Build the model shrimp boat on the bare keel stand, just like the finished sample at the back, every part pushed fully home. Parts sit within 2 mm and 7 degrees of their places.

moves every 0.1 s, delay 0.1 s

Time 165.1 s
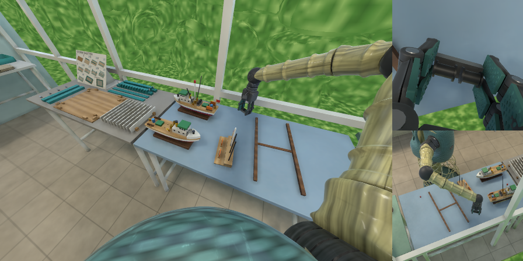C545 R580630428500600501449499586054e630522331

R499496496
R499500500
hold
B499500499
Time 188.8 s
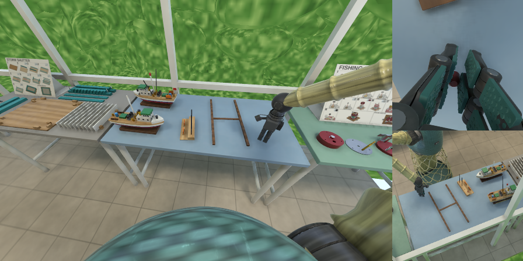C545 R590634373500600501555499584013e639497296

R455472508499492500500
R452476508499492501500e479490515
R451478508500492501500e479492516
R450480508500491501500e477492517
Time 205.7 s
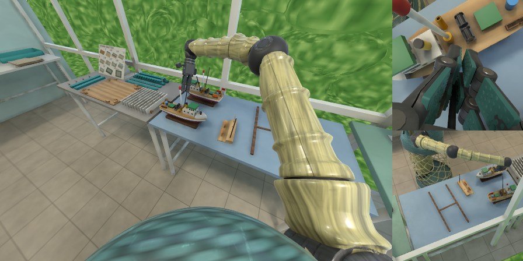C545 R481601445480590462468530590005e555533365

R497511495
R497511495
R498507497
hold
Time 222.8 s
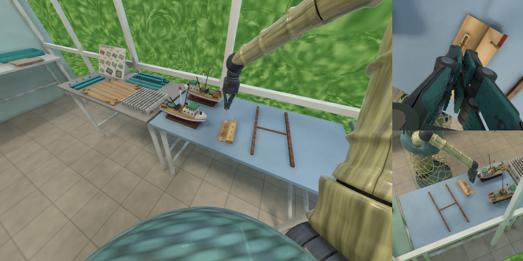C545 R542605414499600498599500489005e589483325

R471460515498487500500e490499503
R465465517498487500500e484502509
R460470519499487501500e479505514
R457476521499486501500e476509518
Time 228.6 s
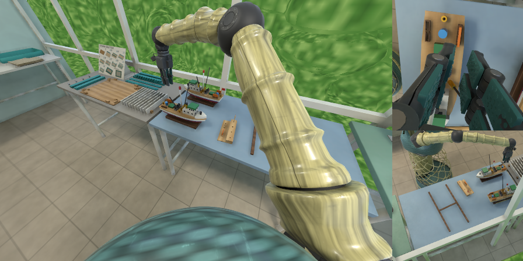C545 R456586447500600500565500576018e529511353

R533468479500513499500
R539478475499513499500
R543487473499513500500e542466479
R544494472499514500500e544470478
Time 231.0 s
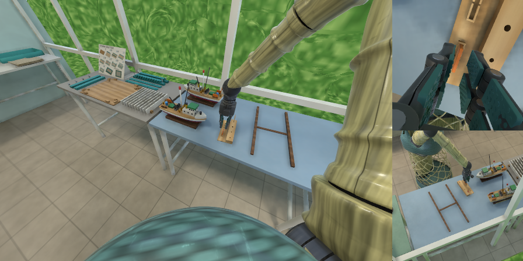C545 R540633393500600500595500468018e576480326

R500506499
hold
R499499500
R498501501
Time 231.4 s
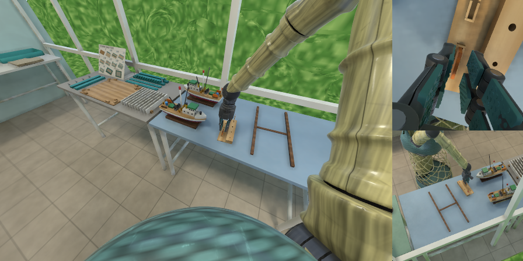C545 R540636393500600499594500466018e574482330

R499507500
R501513498
R501515498
R500512499
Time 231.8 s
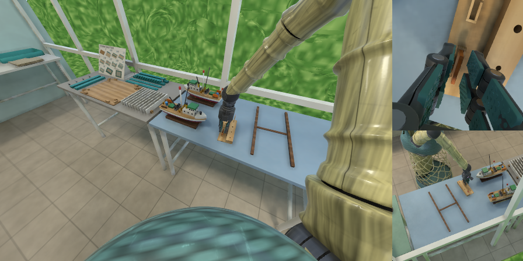C545 R540641393500600499594500466018e572485332

hold
R500501500
R500500500501500500482
hold
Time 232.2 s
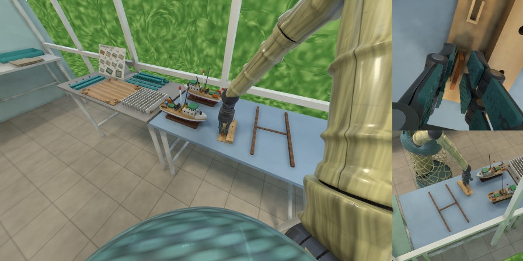C545 R540643393500600500594500466018e572485333

hold
hold
hold
hold
R500487500
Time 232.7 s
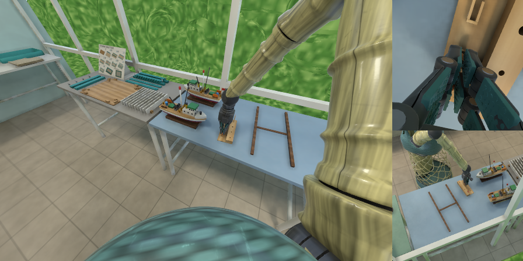C545 R540643393500600500594500466005e571485333

R499473500500499499500e509487484
R498461499500496499500e514483477
R497454498500492499500e515480473
R494450498500490499500
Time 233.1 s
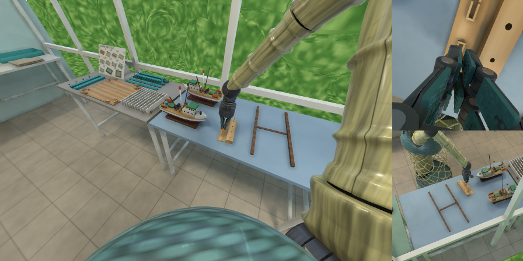C545 R540627392501600501596499472005e576478323

R490448498500490499500
R483449498500489499500
R477451497500488499500e503486478
R469456498500488499500e498489485
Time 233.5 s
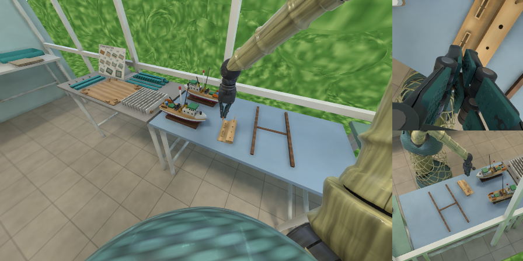C545 R533604391502600502599498489005e579469311

R462461500500487499500e491492491
R457467503500487498500e485495497
R453471505500487498500
R451476507500486499500
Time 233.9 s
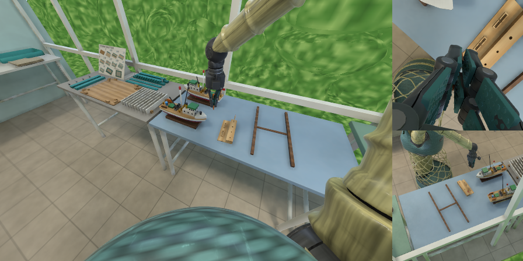C545 R515589392505600503599495509005e573467309

R451479509500486499500
R450483511500486499500e475506515
R449486513500486499500e474509518
R449488516500486499500e471510519
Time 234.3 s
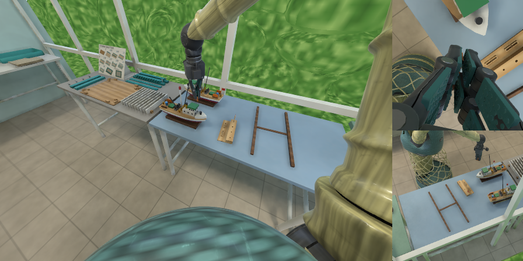C545 R492581397507600504595493530005e561469316

R449490517501486499500e469512519
R449493519501486499500e467515520
R450495521500486498500e465518522
R451498524500486498500e464522523
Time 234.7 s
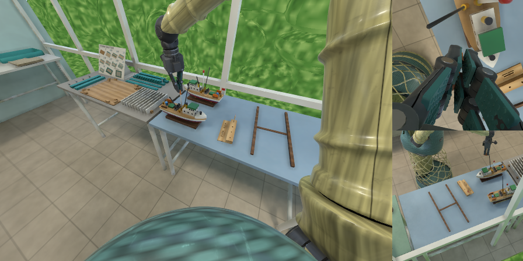C545 R470577406508600505586490550005e545476325

R453503526500486499500
R455508528501486499500
R457513530501486498500
R463522531501487498500
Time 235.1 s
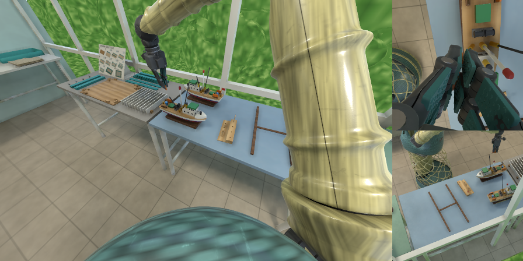C545 R450579418510599506573488567005e528489336

R471532532500488499500
R481540529500488499500e479540525
R489547525501488499500e485537523
R496551519501489499500e491532519
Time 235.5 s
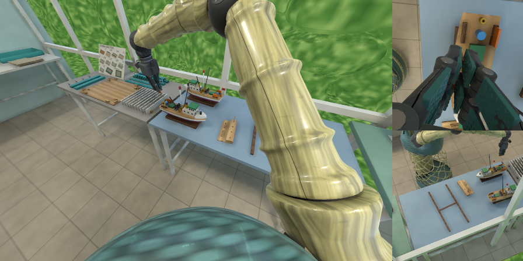C545 R441593430511599507561488579005e519502344

R501552514501490498500e495529516
R504547509501491498500
R505539506500493499500
R504522503
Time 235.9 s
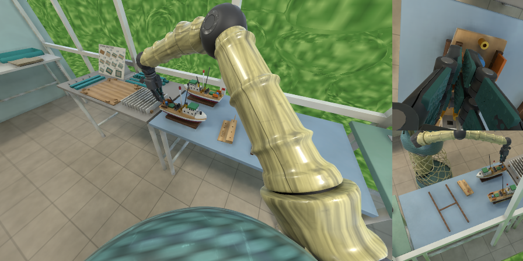C545 R441615435513599508548487587005e516516352

hold
hold
hold
R501504499
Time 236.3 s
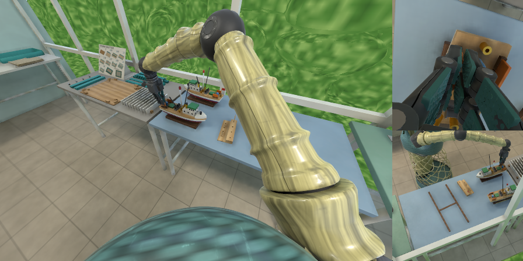C545 R441618436512599509547486587005e516518354

R502507499501499500500
R501505498
R500502498500500500500
R499501499498500501500
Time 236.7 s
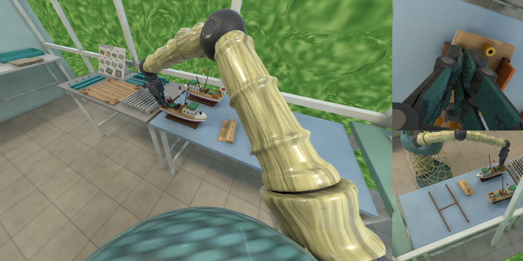C545 R442620435512599510546486588005e516518353

R499501501497500502500
R500501502495500505500
R501502503493501507500
R503503502495500507500
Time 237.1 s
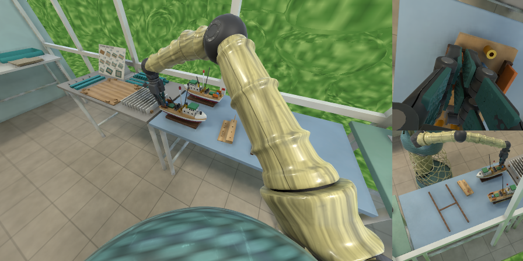C545 R442621436507600504547493588005e518520355

R502503501498500507500
R502504500
R501505499
hold
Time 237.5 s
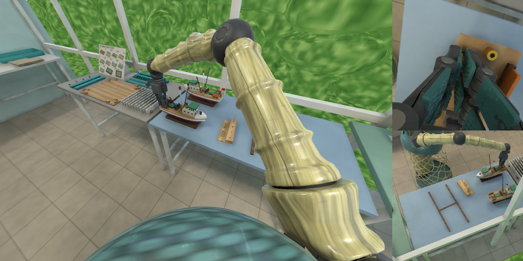C545 R442623436499600500547500588005e524523358

R500503500
hold
hold
R500502500
R500500500500500500510
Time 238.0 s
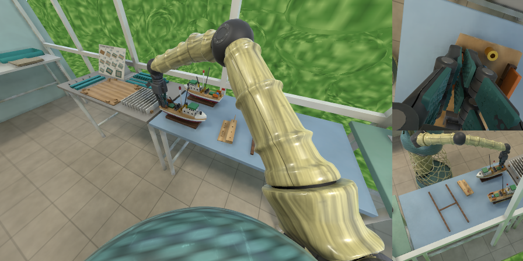C545 R442623436500600500547500588005e524523358

R500500500500500500509
hold
hold
R500497499
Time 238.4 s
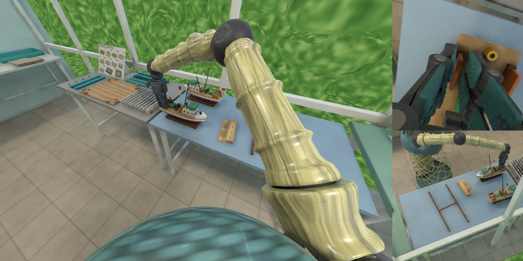C545 R442623436500600500547500588015e524523358

R500487499
R500474499e505490496
R501462499500503500500
R502455500500506500500
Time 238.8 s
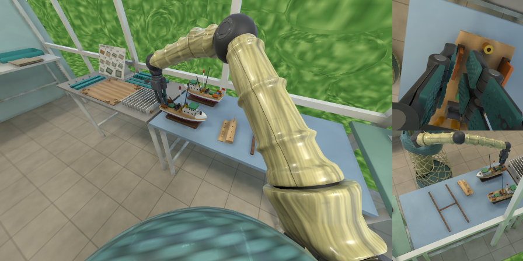C545 R443612436500600500549500587015e525518356

R505451500500509500500
R509449499500510500504
R517450497499511500500e515475488
R525454496499512500500e521475489
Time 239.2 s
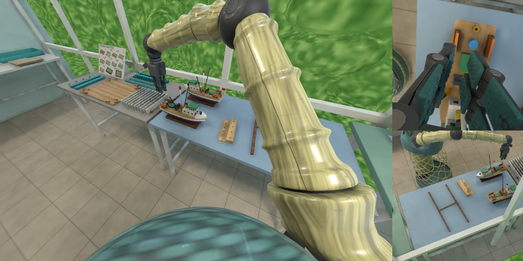C545 R447590435499600500561500579019e529507350

R535462496499513500500
R542471495499513500500
R548480494499513500500
R551488493499513500500
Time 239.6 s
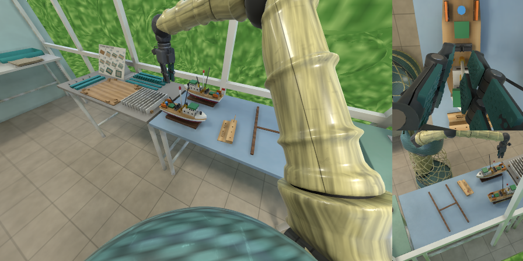C545 R462578434499600500574501567019e539498346

R553495494499513499500e539484488
R553499494499514499500
R552503494499514500500
R552505493499514500500
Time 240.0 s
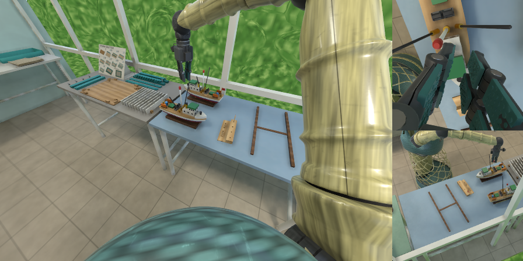C545 R488576430499600499588501548019e559488338

R553507493499515499500e533491487
R552509494499515499500e532493488
R552511494499514499500e530494488
R551511493499514499500e528494487
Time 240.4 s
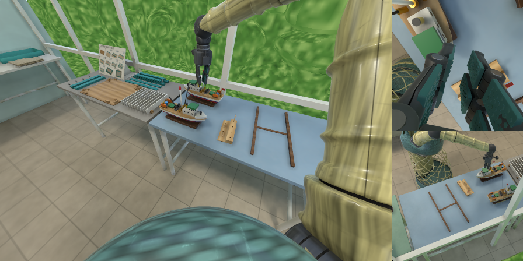C545 R512581427499600499596501527019e574485332

R550513493499514499500e527496488
R550515494500514499500e527498488
R549518494500514500500
R548519493499513500500
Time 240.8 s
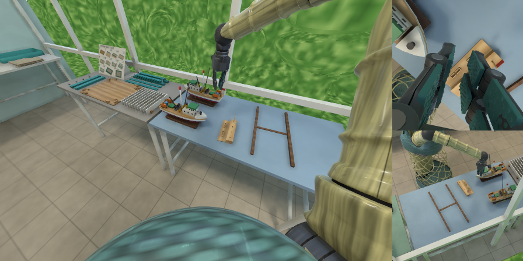C545 R534587424499600499600501505019e586483327

R547522493499513499500
R545527494499513499500
R540532494499512499500e518507499
R535537495500511499500e515510503
